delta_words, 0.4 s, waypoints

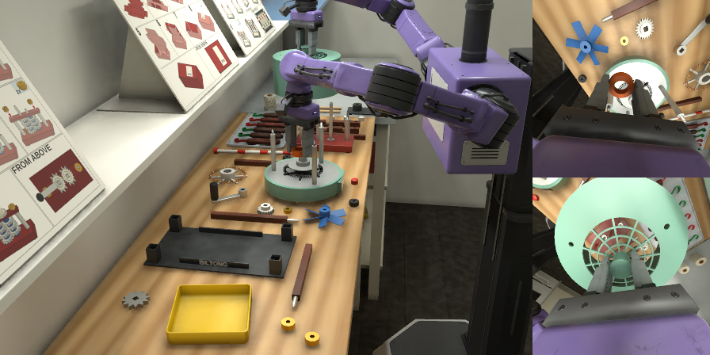R 115 385 1824, 0 100 0, -75 0 67, 35. L 68 543 1374, 0 100 1, -74 -1 67, 41. Base. Camera 704, -1 41 91, 100 3 0

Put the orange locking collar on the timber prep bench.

R right 1 up 1 tipaway 0 close 10 L right 20 down 71 near 140 tipaway 0 close 39 B500500500
